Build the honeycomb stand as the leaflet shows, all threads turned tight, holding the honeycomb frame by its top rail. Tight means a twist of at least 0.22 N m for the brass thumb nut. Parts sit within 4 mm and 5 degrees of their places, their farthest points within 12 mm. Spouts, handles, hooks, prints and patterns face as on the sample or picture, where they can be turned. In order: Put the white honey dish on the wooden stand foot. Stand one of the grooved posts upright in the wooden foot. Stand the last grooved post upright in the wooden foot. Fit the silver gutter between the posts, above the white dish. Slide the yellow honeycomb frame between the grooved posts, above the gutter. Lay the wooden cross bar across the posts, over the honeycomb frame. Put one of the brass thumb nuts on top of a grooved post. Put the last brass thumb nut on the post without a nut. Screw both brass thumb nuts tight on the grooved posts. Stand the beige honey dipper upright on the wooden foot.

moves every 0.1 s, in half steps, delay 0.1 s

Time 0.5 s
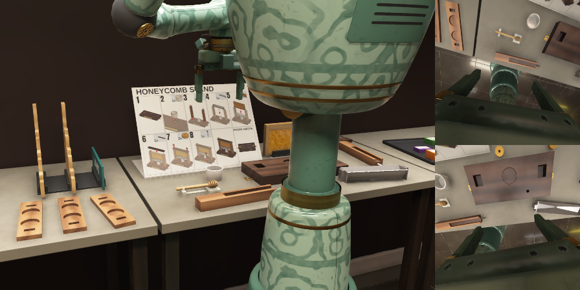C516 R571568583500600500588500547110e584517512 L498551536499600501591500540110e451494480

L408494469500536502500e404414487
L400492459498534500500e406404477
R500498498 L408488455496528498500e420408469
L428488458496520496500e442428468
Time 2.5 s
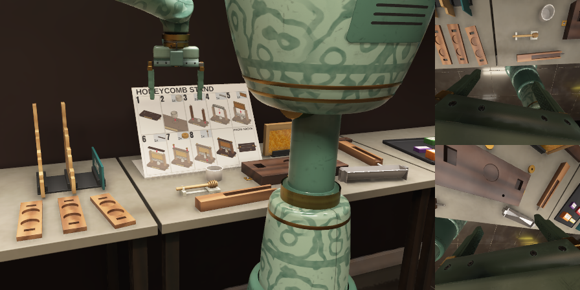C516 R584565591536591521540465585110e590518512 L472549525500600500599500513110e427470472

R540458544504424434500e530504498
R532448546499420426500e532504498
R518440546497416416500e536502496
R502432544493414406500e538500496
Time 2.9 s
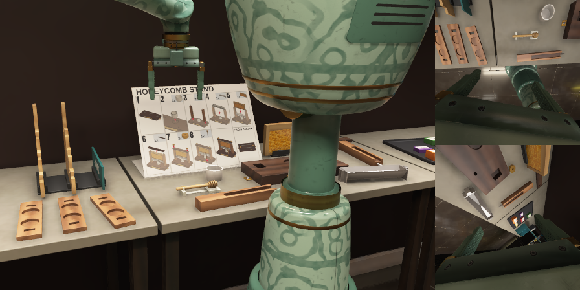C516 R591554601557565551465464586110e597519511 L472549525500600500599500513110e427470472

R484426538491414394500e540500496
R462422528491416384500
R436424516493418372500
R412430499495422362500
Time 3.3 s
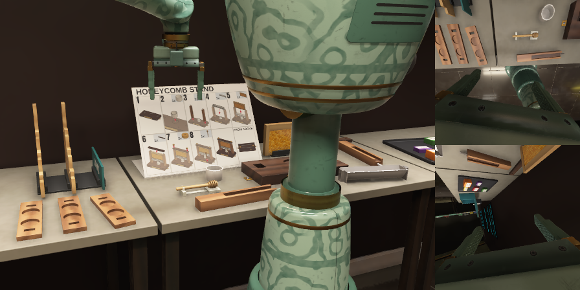C516 R583538608550520584415526545110e606519510 L472549525500600500599500513110e427470472

R390442475501426354500e552494496
R372458447511430348500e558492498
R359480417523434344500e556490498
R357504383537438344500e556488496
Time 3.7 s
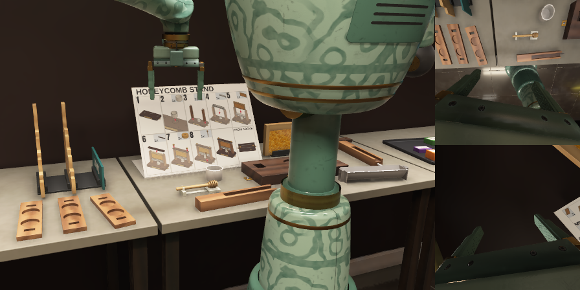C516 R557529597500483599475595517110e616517509 L472549525500600500599500513110e427470472

R363524351553440346500e558484500
R381536327573440347500e562478510
R411536323603440355500e566468534
R445534346629434371500e567452578
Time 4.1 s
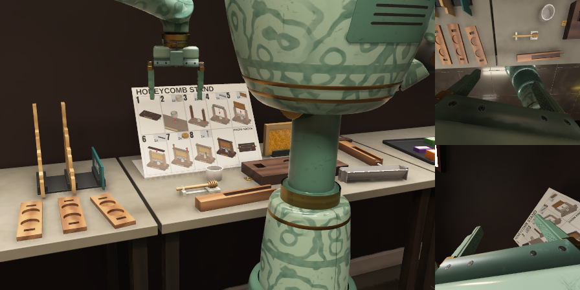C516 R532536563433474570553550569110e629513511 L472549525500600500599500513110e427470472

R467548404609424401500e553440614
R474562472540432432500
R472566516474454448500
R474562530440476454500
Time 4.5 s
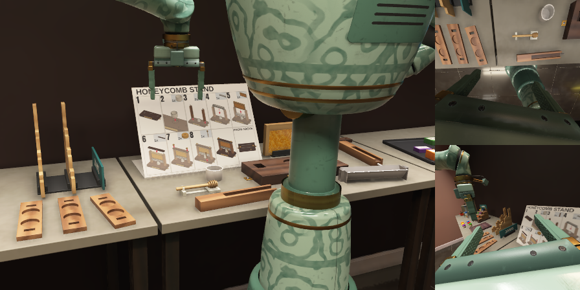C516 R525548552402502522522496598110e635502532 L472549525500600500599500513110e427470472

R488560530430490454500e490466560
R504556530432500452500
R518552530436508450500
R530548532440516448500
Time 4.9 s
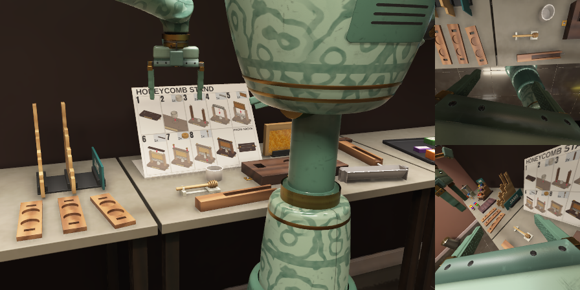C516 R525560559410542510527537589110e633495544 L472549525500600500599500513110e427470472

R542542530444522448500e494464542
R552532528450526448500e494460542
R560524530456532450500e496460538
R564518530462534452500e496462534
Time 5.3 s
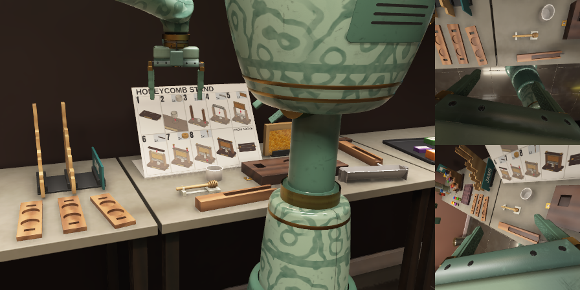C516 R534567564430571503554551567110e632489550 L472549525500600500599500513110e427470472

R568510530468536452500e496464530
R568502528474536454500e498466526
R568496526480536458500e498468522
R566492524484534462500e498468520
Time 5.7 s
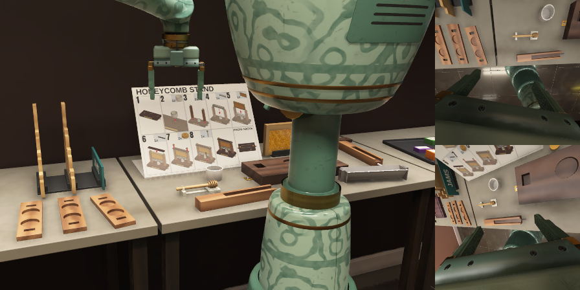C516 R550568571461592500587537534110e632480558 L472549525500600500599500513110e427470472

R564488522488534464500e498470518
R558486520492532468500e500474514
R552484518494528470500e500478512
R546482516496524474500e500480510
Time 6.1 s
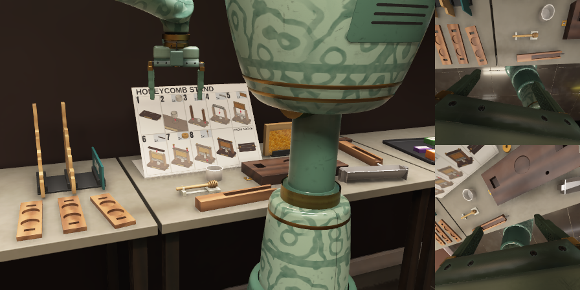C516 R563565576484599500598516510110e632474561 L472549525500600500599500513110e427470472

R540484512498520478500e502482508
R534486510498518482500e500486506
R526488508498514486500e500488506
R520490506500510490500
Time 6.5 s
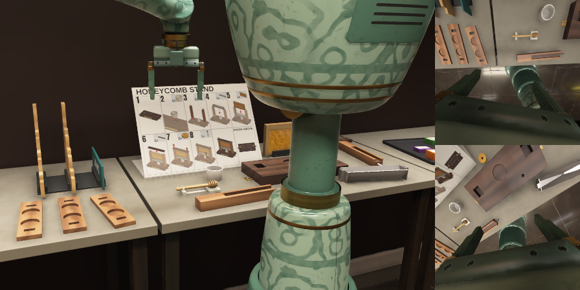C516 R570562578496600500600504497110e632471562 L472549525500600500599500513110e427470472

R512494504500506494500
hold
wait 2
R500498500
hold
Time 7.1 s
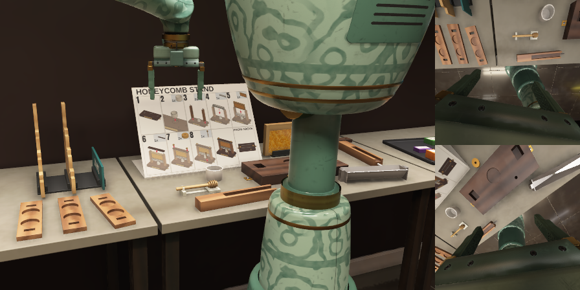C516 R572561579500600500600500493110e632470563 L472549525500600500599500513110e427470472

Re502502500 Le498500502
Re504506500 Le496504502
L500498500
Re506508502 Le496508500
Re508510502 Le494510500
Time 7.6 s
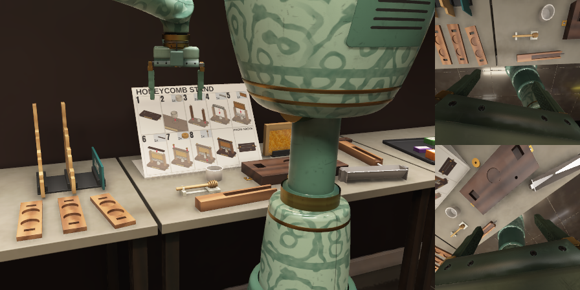C516 R572561579500600500600500493110e633471563 L472549525500600500599500513110e426471472

R502498498e508514500 Le494512500
Re508512500 L500496500e494510500
Re508514502 Le494512502
Re508518502 Le492514502
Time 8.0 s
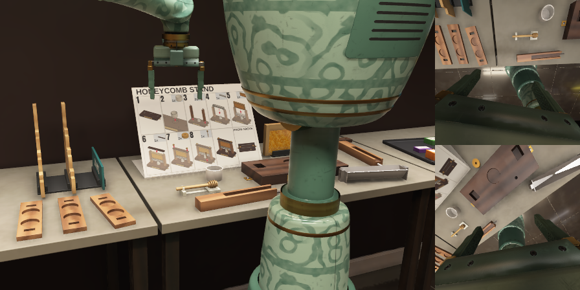C516 R572561579500600500600500493110e635474563 L472549525500600500599500513110e425474473

Re508520502 L500498498e492514502
Re508520502 Le494514502
Re508520502 Le494516502
Re510522502 Le494516502
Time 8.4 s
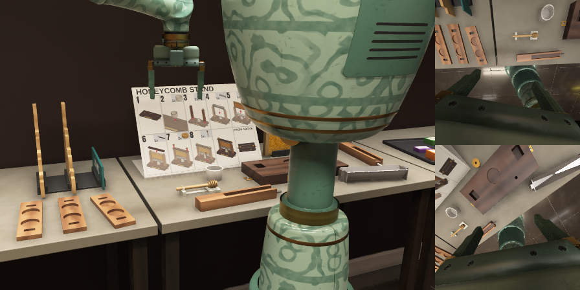C516 R572561579500600500600500493110e637477563 L472549525500600500599500513110e424476473

Re510524502 Le494516504
Re510526502 Le494516504
Re508526502 Le494518504
Re508526502 Le494518504
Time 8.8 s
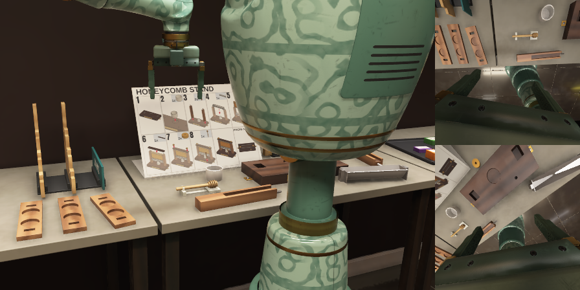C516 R572561579500600500600500493110e639484563 L472549525500600500599500513110e422480473

Re508526502 Le494518504
Re508528502 Le494518504
Re506528502 L502498500e494518504
R502500498e506528502 Le496516504
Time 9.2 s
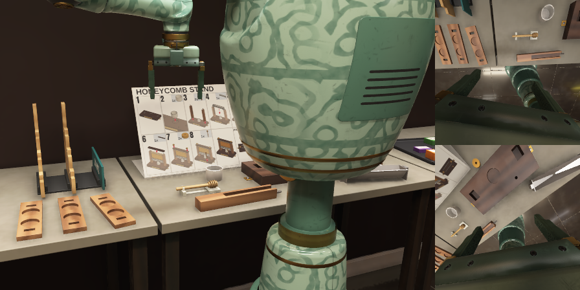C516 R572561579500600500600500493110e641490564 L472548525500600500599500513110e421484474

Re506528502 Le496516504
Re504528502 Le496516504
Re504528502 Le496516502
R500500500e502524504 Le496512502
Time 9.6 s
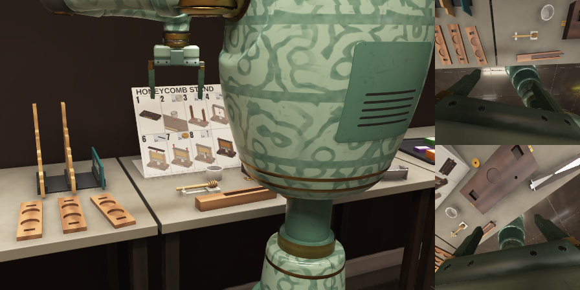C516 R572561579499600500600501493110e642495564 L472548525500600500599500513110e420488474

Re502526504 Le496514504
R502500500500500498500e502530504 Le496516504
Re502528504 L500500500e496516504
Re502528504 Le498516504
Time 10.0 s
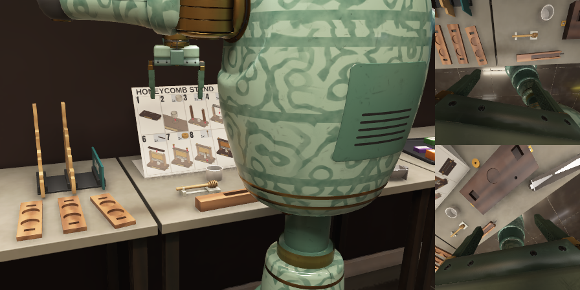C516 R572561579500600500600500493110e643500565 L472548525500600500599500513110e419490475

Re502526504 L502502498e498514502
Re500522504 Le498512502
R500502498500500500500e500520504 Le498510502
Re500518504 Le498510502
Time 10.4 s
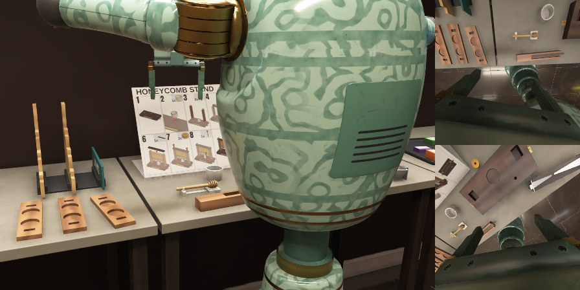C516 R572561579500600500600500493110e643506565 L472548525500600500599500513110e418494476

hold
Re500514502 Le498508502
Re500516502 Le498508502
Re498516504 Le498510502
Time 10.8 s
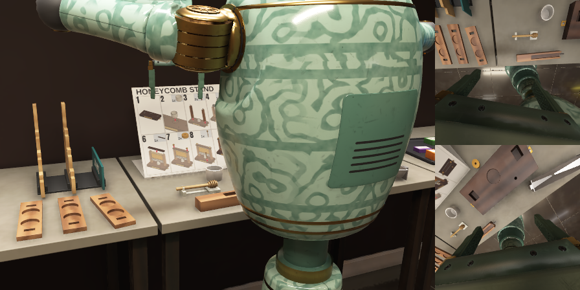C516 R572561579500600500600500493110e643509566 L472549525500600500599500513110e418495476

R500502502
L500502500
hold
hold
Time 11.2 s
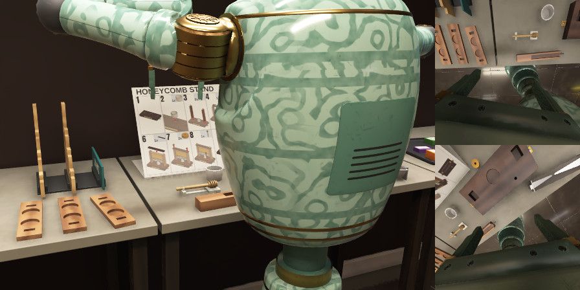C516 R572561579500600500600500493110e643510566 L472549525500600500599500513110e418496476

hold
hold
R486510500
R466522500500502500500
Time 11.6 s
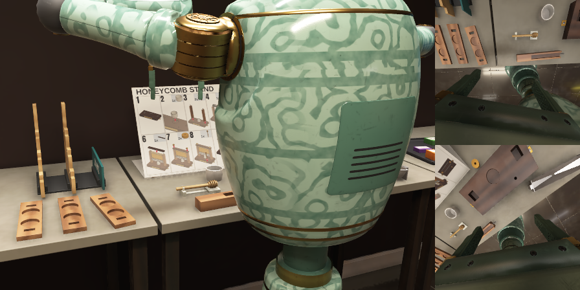C516 R572561579500600500600500493110e642510567 L472549525500600500599500513110e418496476

R436538504
R412554509500502500500
R398564511
R392568509502502500500
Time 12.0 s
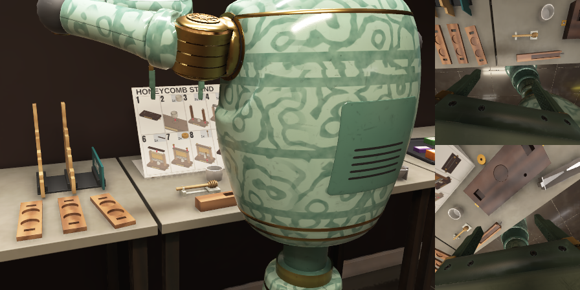C516 R557571580501600499600499492110e626515576 L472549525500600500599500513110e418496476

R392568509502502502500
R392568509502502502470
R392568511502502502500
R390568509
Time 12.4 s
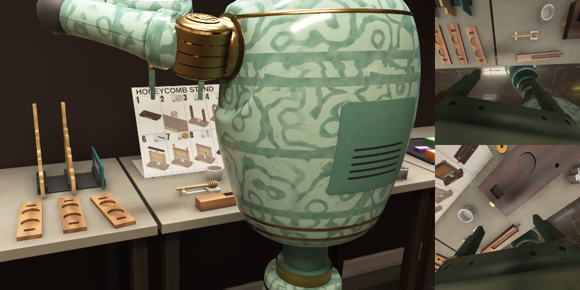C516 R534585582501600500600499490080e602524581 L472549525500600500599500513110e418496476

R390566509502502502500
R392566511
R396566511502502502500
R402560509
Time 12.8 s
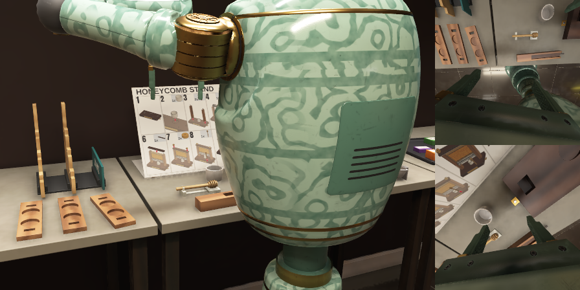C516 R511600585501600500599499489080e578533577 L472549525500600500599500513110e418496476

R426544507502502502500
R452528504
R478514502502502502500
hold
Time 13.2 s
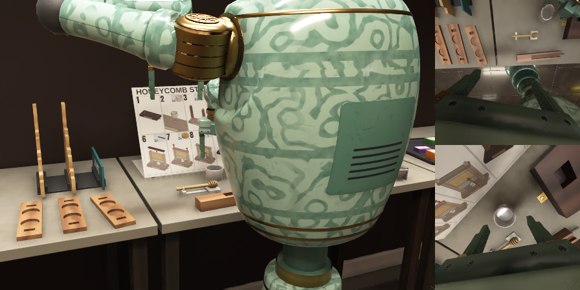C516 R497609586501600500599499488080e566538572 L472549525500600500599500513110e418496476

hold
hold
hold
R500514500498500500500
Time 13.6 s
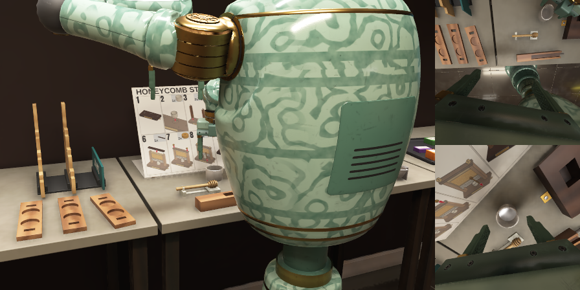C516 R497609586501600501599499487080e566538572 L472549525500600500599500513110e418496476

R500530500
R500550500
R500560498
R502548498500500502500
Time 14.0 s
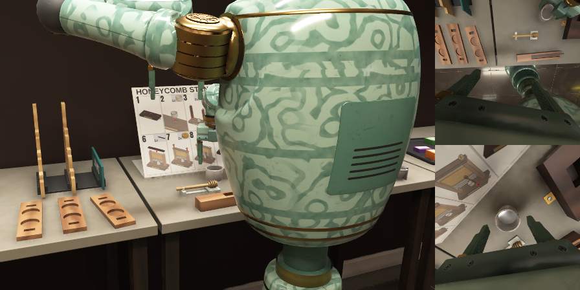C516 R497617586501600499599499487080e564543568 L472549525500600500599500513110e418496476

R502530500
R500514500
R498506498
hold
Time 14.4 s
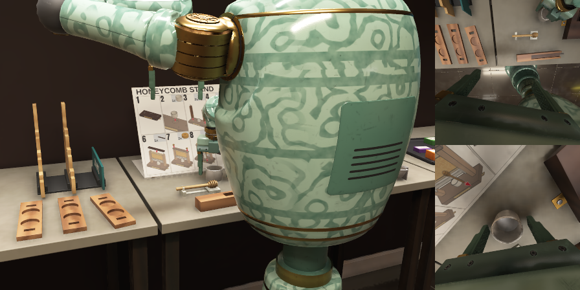C516 R497623586500600500599500487080e563545567 L472549525500600500599500513110e418496476

R502500500
R502498500500500500473
hold
R500500500
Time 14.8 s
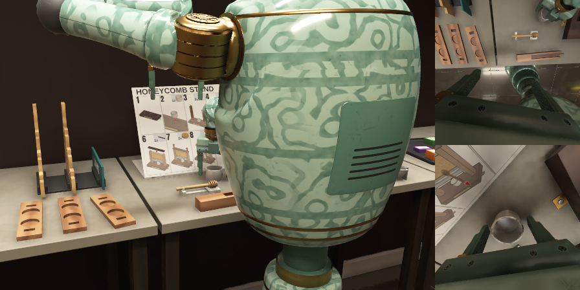C516 R497623586500600500599500487058e563545567 L472549525500600500599500513110e418496476

hold
hold
R502500498500500500496
hold
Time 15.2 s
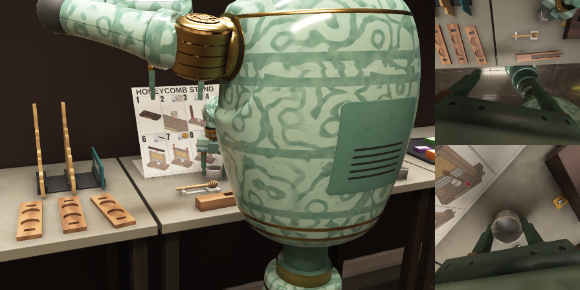C516 R497623586500600500599500487056e563545567 L472549525500600500599500513110e418496476

R500500500
hold
hold
R502484500
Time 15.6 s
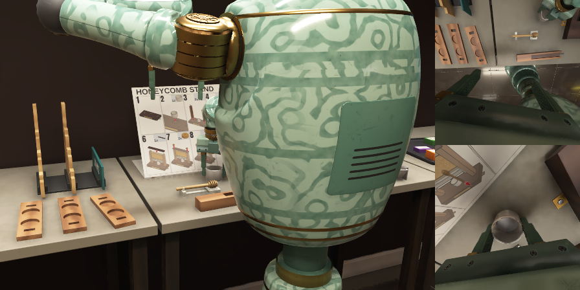C516 R497623586500600500599500487055e563545567 L472549525500600500599500513110e418496476

R510466500
R538450506
R570442514
R594444517
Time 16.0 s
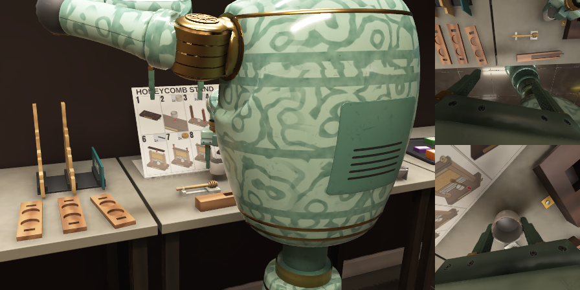C516 R505614587500600500599500487055e574541573 L472549525500600500599500513110e418496476

R606450519
R612458521
R616464525
R616476531
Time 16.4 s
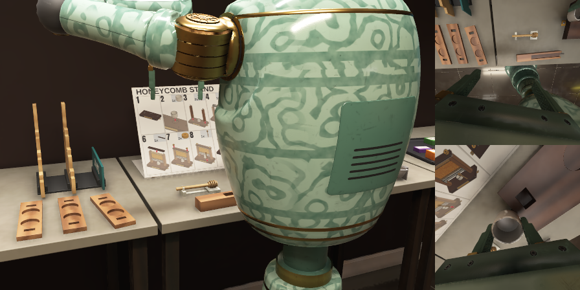C516 R528605592499600500599501487055e597535579 L472549525500600500599500513110e418496476

R614488539
R612500549
R608510553
R602516553
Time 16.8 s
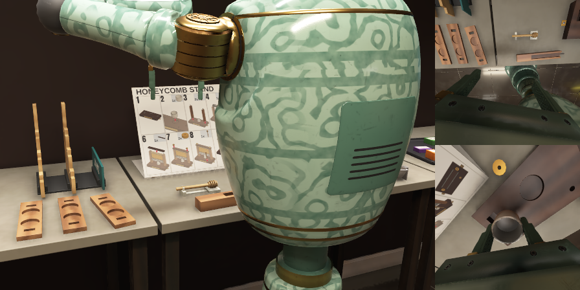C516 R552604602500600499599500487055e617532576 L472549525500600500599500513110e418496476

R590522549
R560526534
R530526518
R510516508
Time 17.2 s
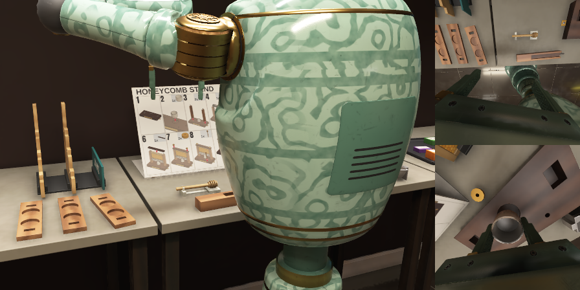C516 R565609610500600499599500487055e624533574 L472549525500600500599500513110e418496476

hold
hold
R500498498
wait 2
R500510498
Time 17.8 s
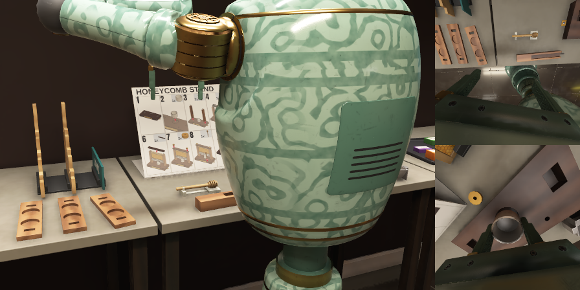C516 R565610610500600500599500487055e624534573 L472549525500600500599500513110e418496476

R500522498
R500524498
R500518500
R500514498
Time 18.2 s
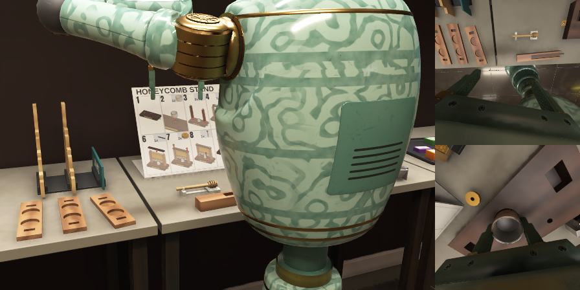C516 R565614610500600499599500487055e623536573 L472549525500600500599500513110e418496476

R500510498
R500506500
hold
hold
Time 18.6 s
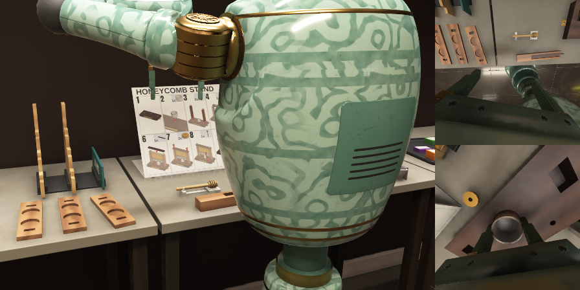C516 R565616610500600499599500487055e622537573 L472549525500600500599500513110e418496476

R500500500
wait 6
R500498500
R500498500500500500521
R500500500
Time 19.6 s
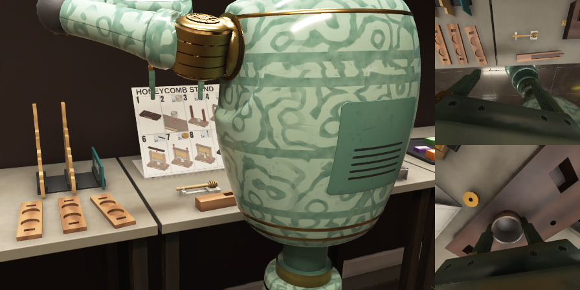C516 R565616610500600499599500487071e622536573 L472549525500600500599500513110e418496476

hold
R502500498
R502500498
hold
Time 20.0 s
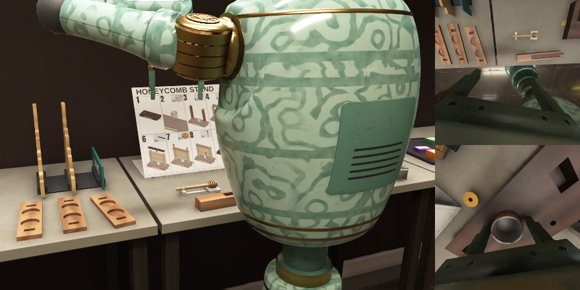C516 R566616610500600499599500487076e622537573 L472549525500600500599500513110e418496476

hold
R500490500
R500476500
R506450494500498500500
R514426482498494500500
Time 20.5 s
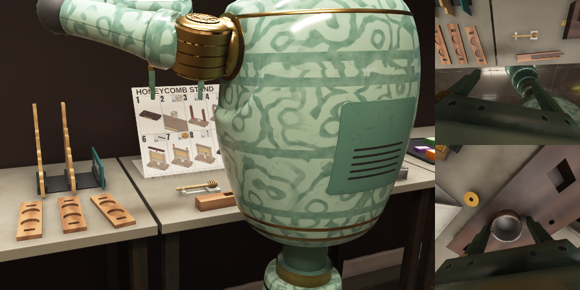C516 R565614610500600500599500487076e623536573 L472549525500600500599500513110e418496476

R530424466496488500500
R546440446498482500500
R546460444500482500500
R534476458500486498500
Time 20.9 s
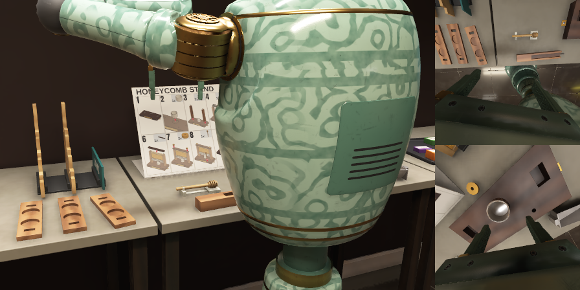C516 R572599601500600499600500497076e636527569 L472549525500600500599500513110e418496476

R518488476500492498500
hold
R502500498
hold
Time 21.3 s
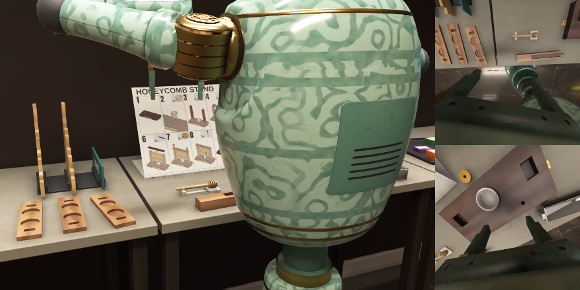C516 R576597597500600500600500502076e639525568 L472549525500600500599500513110e418496476

hold
B500499501
B499495502
B499490504
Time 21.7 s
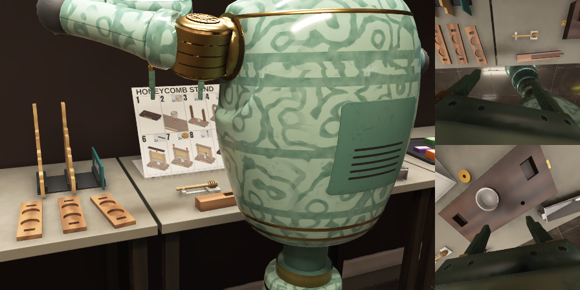C516 R576597597501600499600499502076e639526568 L472549525500600500599500513110e418496476

B498485507
B497481510
B497476512
B496472514
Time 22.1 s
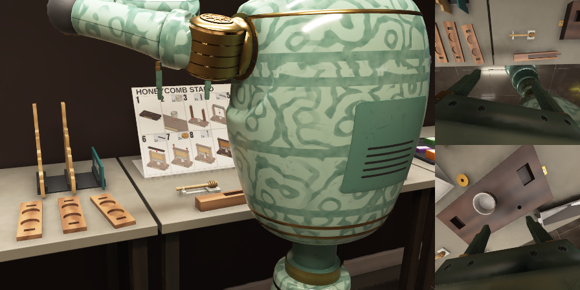C516 R580596601501600499600499505076e644526573 L478549526500600500599500516110e426496475

R502500500 B496468515
B495464517
B495460519
B495457521
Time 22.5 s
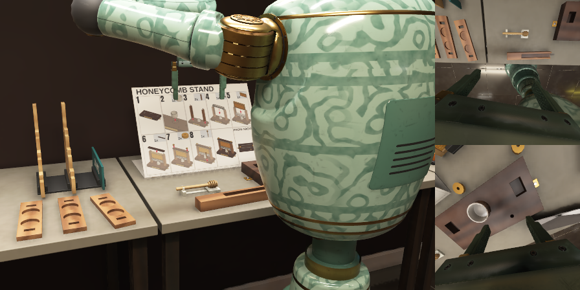C516 R586597607501600499600499509076e650525581 L488549527500600500598500520110e436496475

B495454522
B494452523
B494450524
B494448525
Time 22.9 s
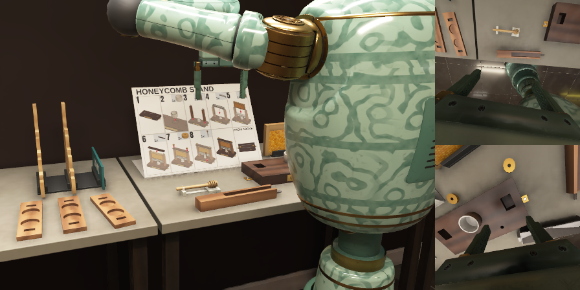C516 R596597618501600499599499517076e663526598 L504549531500600500596500527110e458496475

B493446526
B493446526
B494446526
B494446526
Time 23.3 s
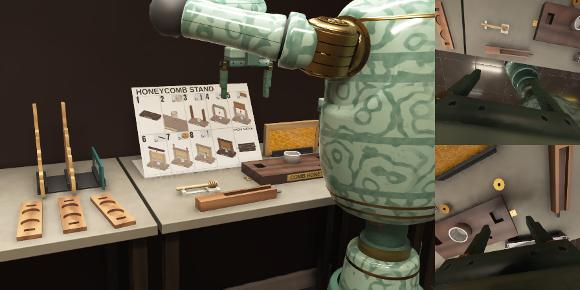C516 R606597630501600499597500524076e674526616 L521549537500600500594500534110e479496477

B493446526
B493448526
B494449525
B494451523
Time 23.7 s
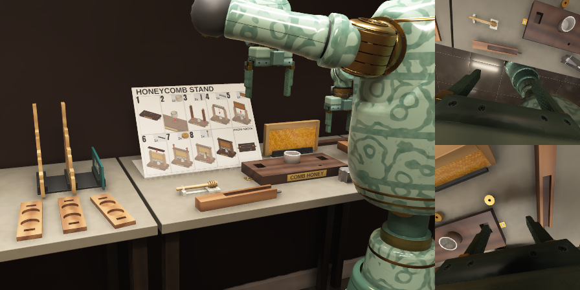C516 R614597643501600499595500532076e683526633 L537549543500600500591500542110e499496480

B494453522
B495456521
B495459520
B495463518
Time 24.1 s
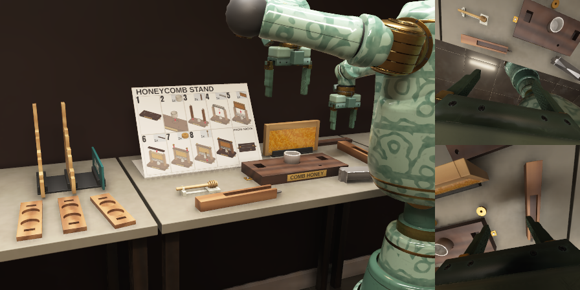C516 R620597654501600499593500538076e690525649 L549549549500600500588500547110e516496485

B496467516
B496470515
B496474513
B497479510
